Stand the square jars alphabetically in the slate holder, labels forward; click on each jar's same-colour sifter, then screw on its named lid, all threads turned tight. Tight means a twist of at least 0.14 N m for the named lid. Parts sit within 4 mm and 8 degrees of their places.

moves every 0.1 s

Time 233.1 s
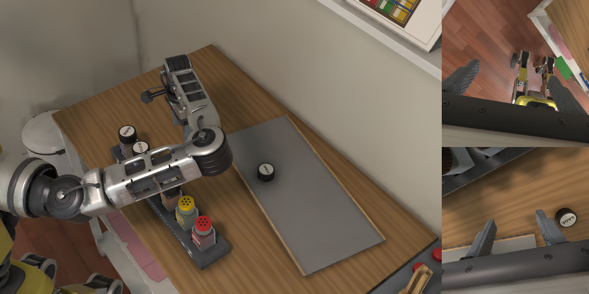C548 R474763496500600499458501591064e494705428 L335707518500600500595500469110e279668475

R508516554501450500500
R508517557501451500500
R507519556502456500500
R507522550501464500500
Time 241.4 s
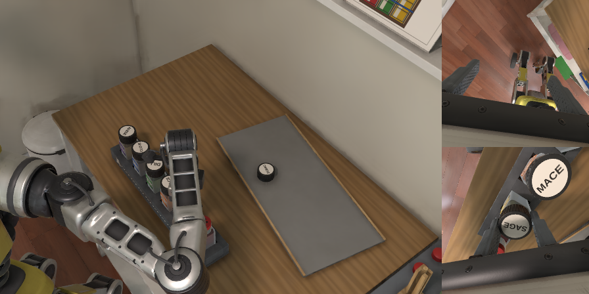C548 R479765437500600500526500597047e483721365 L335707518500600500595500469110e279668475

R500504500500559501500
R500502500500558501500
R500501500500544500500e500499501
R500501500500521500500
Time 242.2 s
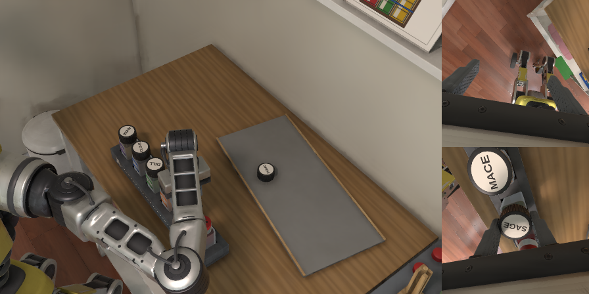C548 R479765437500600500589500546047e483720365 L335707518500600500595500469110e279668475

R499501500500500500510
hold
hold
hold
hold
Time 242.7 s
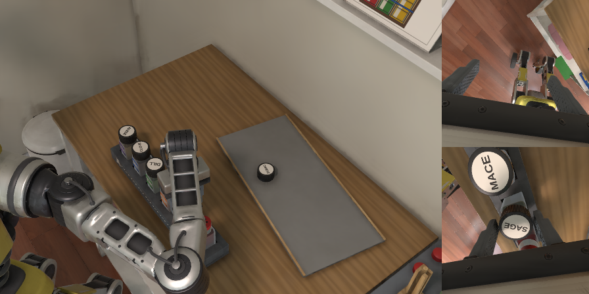C548 R479765437500600500589500546057e483720365 L335707518500600500595500469110e279668475

R500500500500491500500
R500500500500478500500
R500500500500464500500
R500500500500454500500e501504501
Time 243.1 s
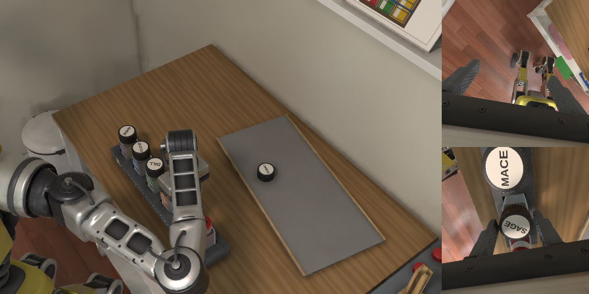C548 R479765437500600500571500570057e483720365 L335707518500600500595500469110e279668475

R500500500500449500500
R500499501500447500500
R500500500500447500500
R500500500500447500500e501505500
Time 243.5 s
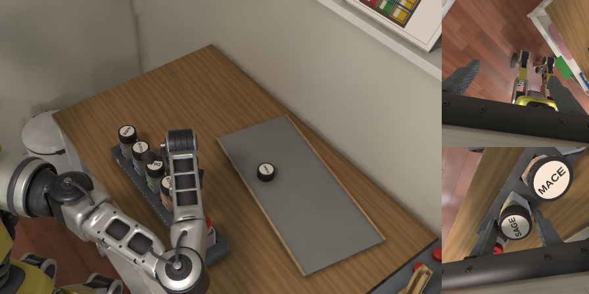C548 R479765437500600500502500600057e483721366 L335707518500600500595500469110e279667475

R500500500500448500500
R500499500500447500500
R500500500500447500500
R500500500500447500500e501504500
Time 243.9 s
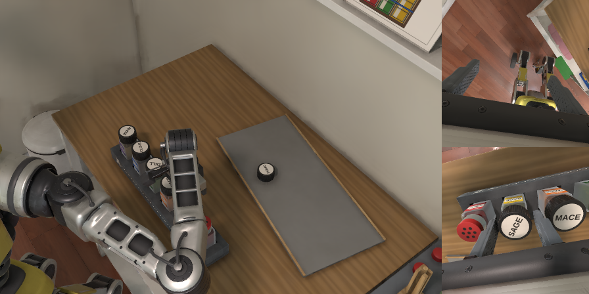C548 R479765437500600500432500573057e484722366 L335707518500600500595500469110e279667475

R501500500500448500500
R500500500500448500496
R500500500500461500500
R500500500500481500496
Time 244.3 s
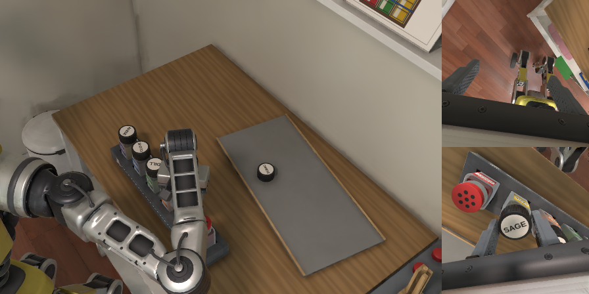C548 R479765437500600500401500511053e484723366 L335707518500600500595500469110e279668475

hold
R500500500500500501496
hold
hold
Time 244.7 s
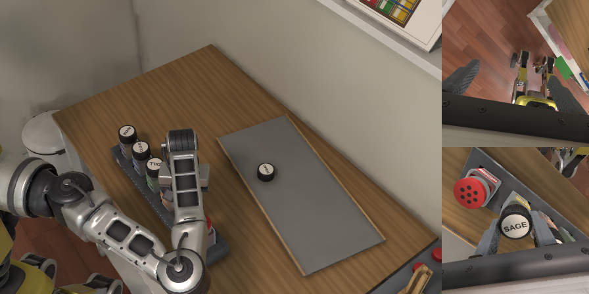C548 R479765437500600500400500507047e484723366 L335707518500600500595500469110e279668475

R500501500500509500500
R500501500500524500496e500501499
R500501500500538500500
R500501500500549500500
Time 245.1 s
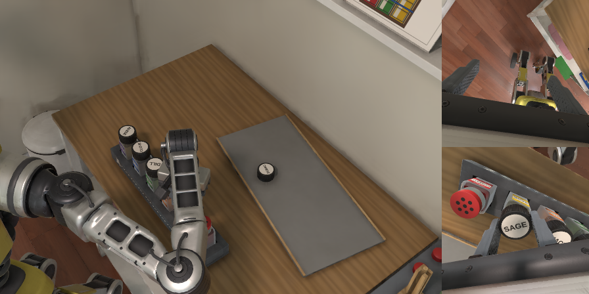C548 R479765437500600500407500538047e484723366 L335707518500600500595500469110e279668475

R500501500500554500500e500500500
R500501500500555500500
R500501500500555500500
R500501500500556500500
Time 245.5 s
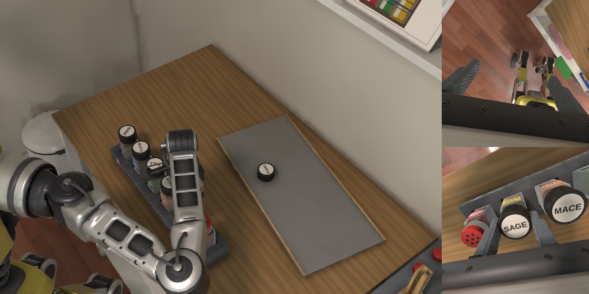C548 R479765437500600500463500593047e484722366 L335707518500600500595500469110e279668475

R500501500500556500500e500500500
R500501500500556500500
R500501500500555500500
R500501500500555500500
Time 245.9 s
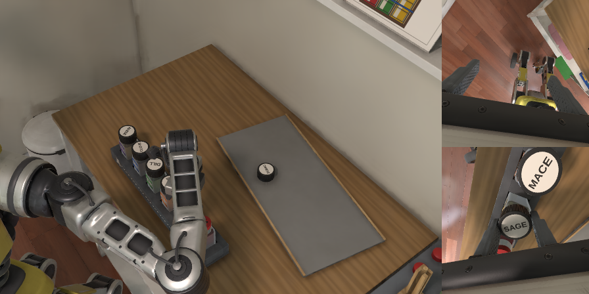C548 R479765437500600500542500591047e483721365 L335707518500600500595500469110e279667475

R500501500500556500500e500500501
R500501500500556500500
R500501500500542500500
R500501500500520500500
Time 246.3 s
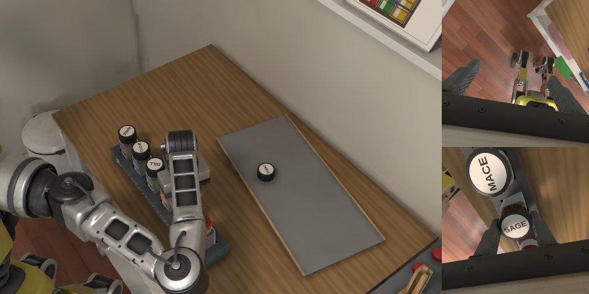C548 R479765437500600500590500543047e483720365 L335707518500600500595500469110e279668475

hold
hold
R501501500500502500510
hold
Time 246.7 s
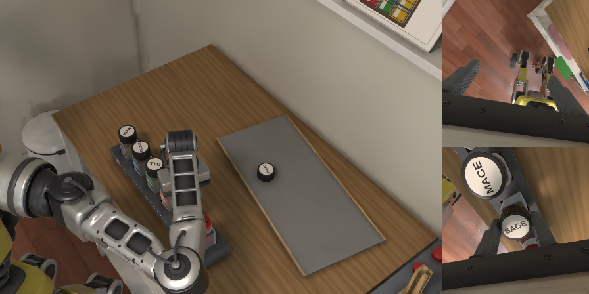C548 R479765437500600500594500535057e483720365 L335707518500600500595500469110e279668475

R500500500
hold
R500497500
R501487500500499500500
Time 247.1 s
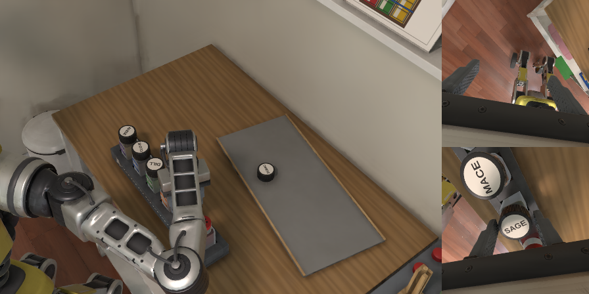C548 R479765437500600500594500534057e483720365 L335707518500600500595500469110e279668475

R504477503500497500500
R515474513500489500500e512497517
R528480523500479500500
R537496531499466500500
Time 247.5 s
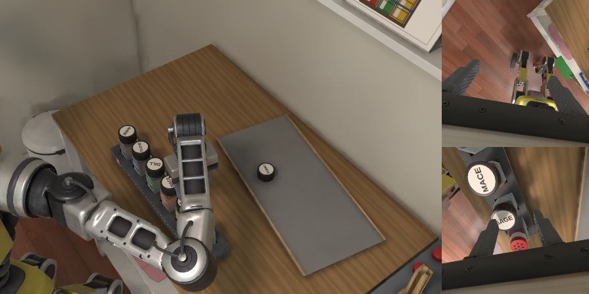C548 R485755442500600500587500549057e488719372 L335707518500600500595500469110e279668475

R541511535500457500507
R541519535500452500500
R539520532500451499500
R538519531501451499500
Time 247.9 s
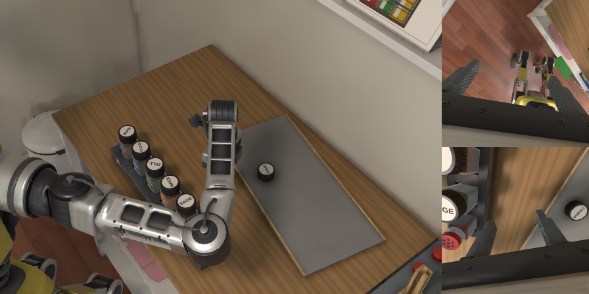C548 R502761456499600499538501592064e495721386 L335707518500600500595500469110e279668475

R538519531501451499500
R540519533501450499500
R541520534501452499500
R540521533501459499500
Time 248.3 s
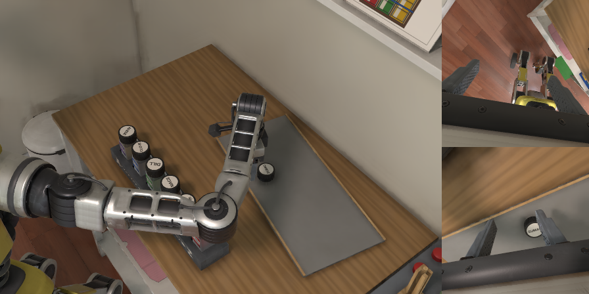C548 R519769470498600500468500595064e498726402 L335707518500600500595500469110e279668475

R535521529501467498500e502507537
R526519521500478498500e500504529
R518515513500487498500
R509510506
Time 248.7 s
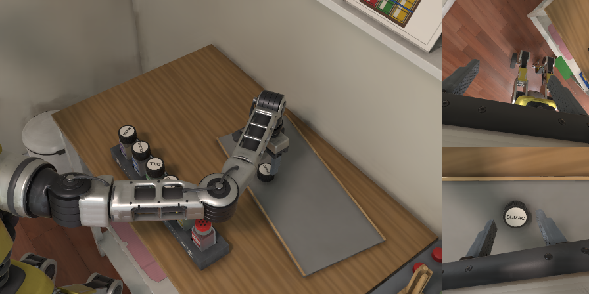C548 R530777479499600499437500578064e498728416 L335707518500600500595500469110e279668475

hold
R501500500
hold
R500502500
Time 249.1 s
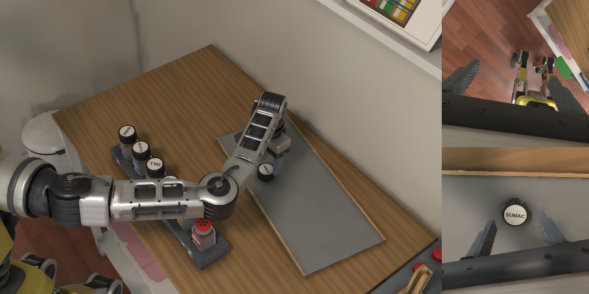C548 R531778480500600500436500577064e498729416 L335707518500600500595500469110e279668475

R500509500
R500516500501500500500
R500520500
R500519500
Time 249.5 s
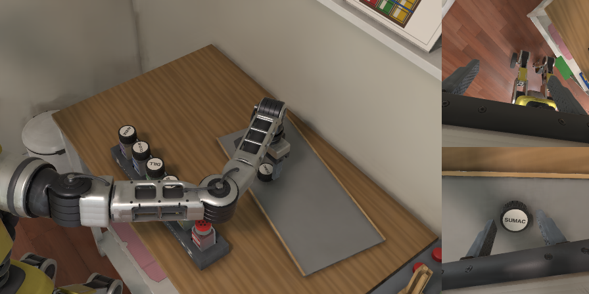C548 R531784480500600501436500577064e498730415 L335707518500600500595500469110e279668475

R500513500
R500506500500500500460
R500502500500500500460
R500500500500500500460
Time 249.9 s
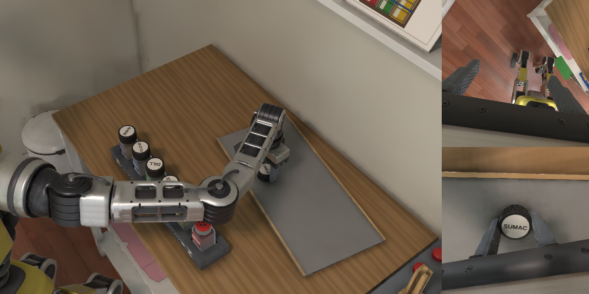C548 R531787480500600500436500577047e498731415 L335707518500600500595500469110e279668475

R500500500500500500490
R500500500500500500490
R500500500500500500490
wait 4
R495491493500495500500
R489482485500489500500
R482475474500478500500
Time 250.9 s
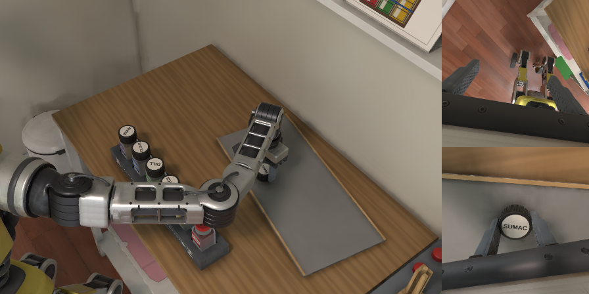C548 R529784477501600500431500572047e498729411 L335707518500600500595500469110e279668475

R475473465500467501500
R472473459500458501500
R471474459500452501500
R472476460499449500500
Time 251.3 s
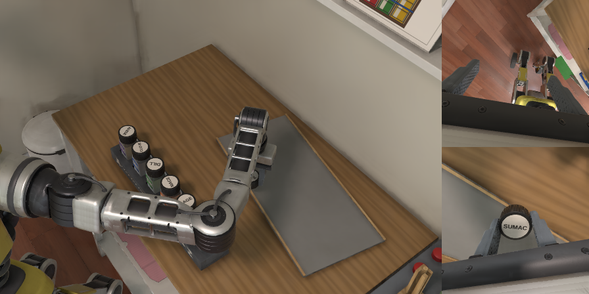C548 R519774463500600501405500531047e496723392 L335707518500600500595500469110e279668475

R473477462499448500500
R473478463499448501500e485491463
R473478462499448501500e482494463
R472478461500448501500e479494464
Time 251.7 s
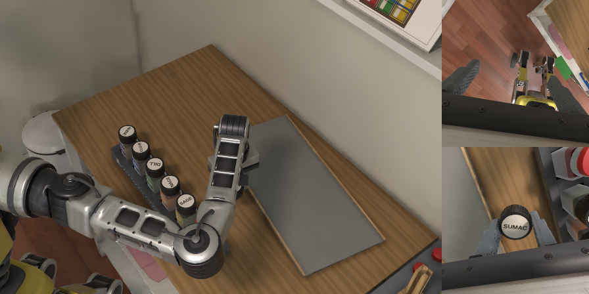C548 R506763445501600500414501449047e490719375 L335707518500600500595500469110e279667475

R471477460500448501500e476497463
R471480459500453501500e471492463
R473485460499460500500e466483464
R478494469499471500500e469485470
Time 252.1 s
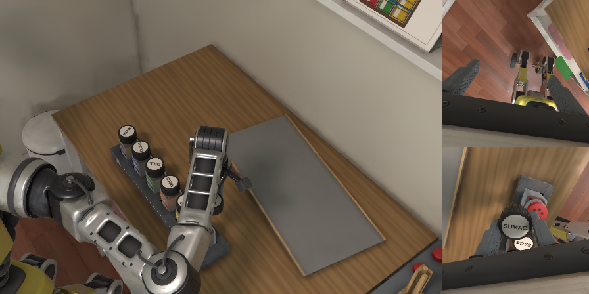C548 R494755428501600500466501406047e477715359 L335707518500600500595500469110e279668475

R484502479500482501500
R492504489500492501500
R498502496
hold
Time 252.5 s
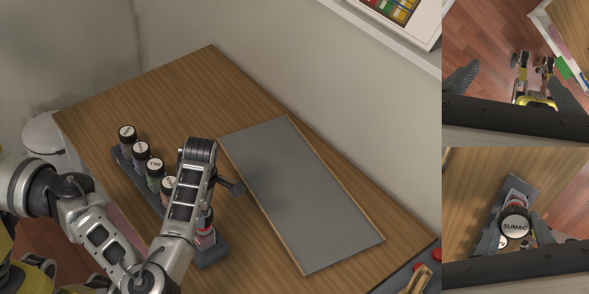C548 R490755422500600500482500402047e471713353 L335707518500600500595500469110e279668475

hold
hold
R500506500
R500513501
R500517500
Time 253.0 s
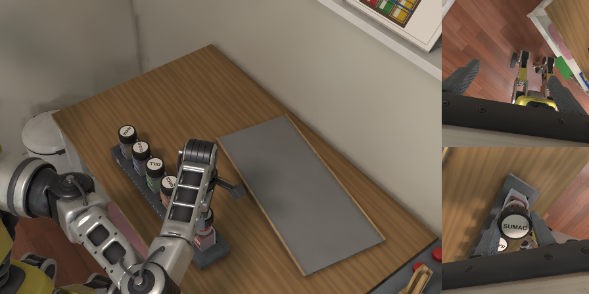C548 R490758422500600500482500402047e471713353 L335707518500600500595500469110e279668475

R500516500
R500513500
R500511500500502500500
R500507500500515500500
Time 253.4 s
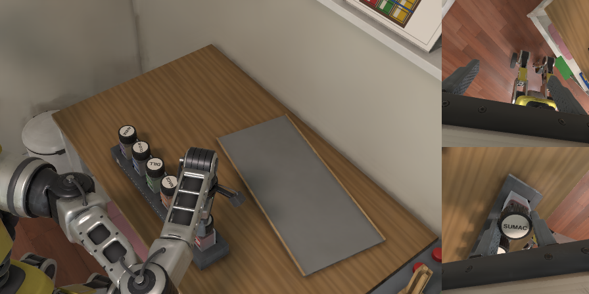C548 R490764422500600500481500402047e470713353 L335707518500600500595500469110e279668475

R500503500500530500500
R500503500500543500500e499497500
R500503500500552500500
R501503500500557500500
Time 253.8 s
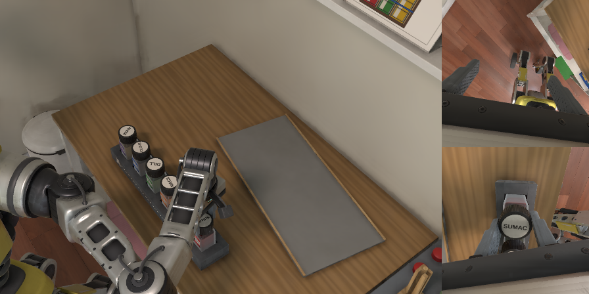C548 R490764422500600500430500428047e470711353 L335707518500600500595500469110e279668475

R501504500500558500500e498492500
R501504500500558500500e498494500
R501504500500557500500e498493500
R501503500500557500500e498492501
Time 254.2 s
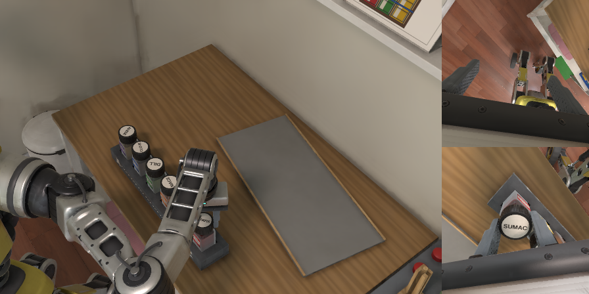C548 R490764422500600500400500504047e469708353 L335707518500600500595500469110e279668475

R501503500500558500500
R500504500500558500500
R500504500500557500500e498491502
R501504500500557500500e499492502
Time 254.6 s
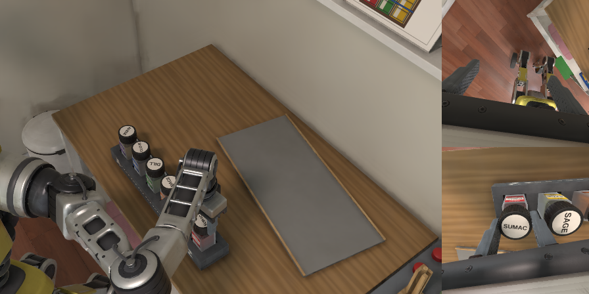C548 R490764422500600500428500570047e468704353 L335707518500600500595500469110e279668475

R501504500500558500500e498490502
R501504500500558500500e498489503
R501503500500557500500e498490503
R501503500500557501500
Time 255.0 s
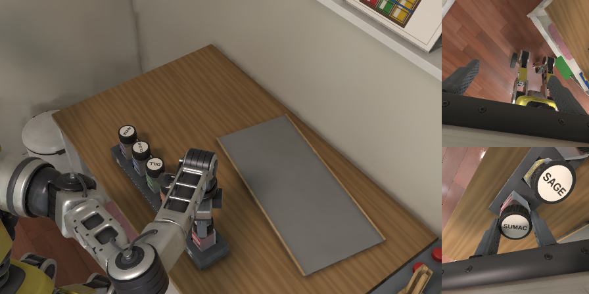C548 R490764422500600500514500599047e467699354 L335707518500600500595500469110e279667475

R500504500500558500500
R500504500500558500500e497488504
R500503500500558501500e498489504
R500502499500558501500
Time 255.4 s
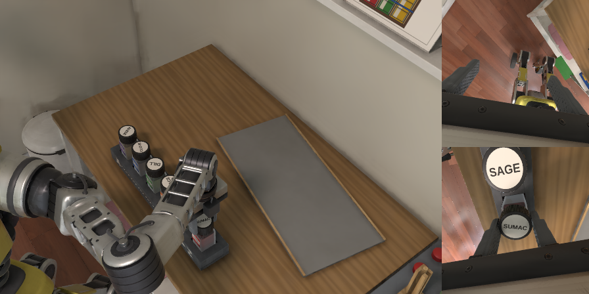C548 R490765422500600500583500556047e465694356 L335707518500600500595500469110e279668475

R500501500500554500500
R500501500500534500500
R500500500500513501500
hold
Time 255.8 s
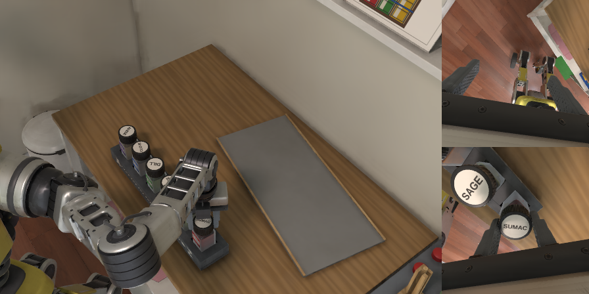C548 R490765422500600500600500508047e464689358 L335707518500600500595500469110e279667475

hold
R500500500500500500510
hold
R500500500500498500500
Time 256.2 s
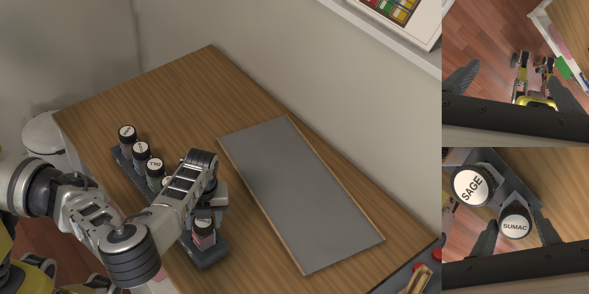C548 R490765422500600500600500508057e464689358 L335707518500600500595500469110e279667475

R500500500500485500500e502507497
R500500500500470500500
R500500500500458500500
R500500500500450500500e503514495
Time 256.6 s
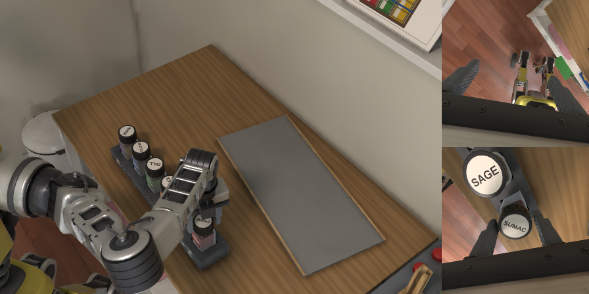C548 R490765422500600500589500545057e465693356 L335707518500600500595500469110e279667475

R500500500500446500500
R500500500500445500500
R500500500500445500500
R500500500500445500500e504513497
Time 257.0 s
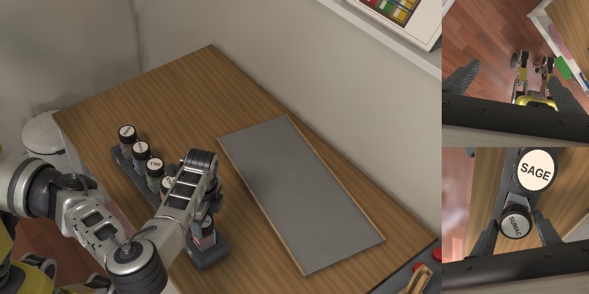C548 R490765422500600500539500592057e466698355 L335707518500600500595500469110e279668475

R500500500500445500500
R500500500500445500500
R500500500500445500500
R500500500500444500500e503512498
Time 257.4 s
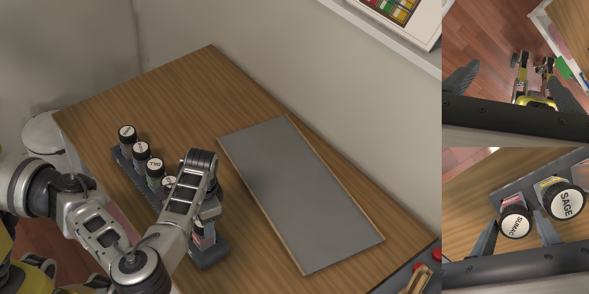C548 R490764422500600500451500587057e468702354 L335707518500600500595500469110e279668475

R500500500501444500500
R500500500500445500500
R500500500500445500500e502509498
R500501500500445500500
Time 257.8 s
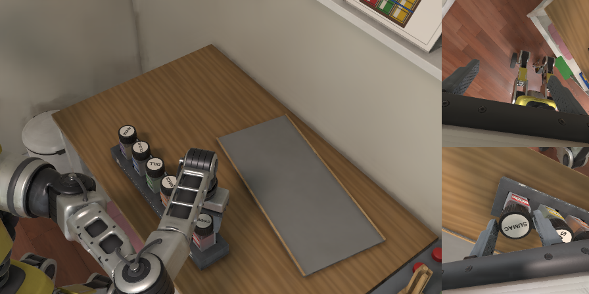C548 R490764422500600500406500534057e469707353 L335707518500600500595500469110e279668475

R500500500500445500500
R500500500500449500496e502509499
R500500500500468500500
R501500500500488500496
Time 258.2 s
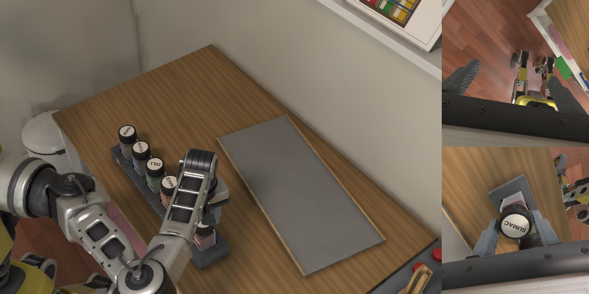C548 R490765422500600500409500458053e469710353 L335707518500600500595500469110e279668475

R500500500
R500500500500500500496
hold
R500500500500500500496
hold
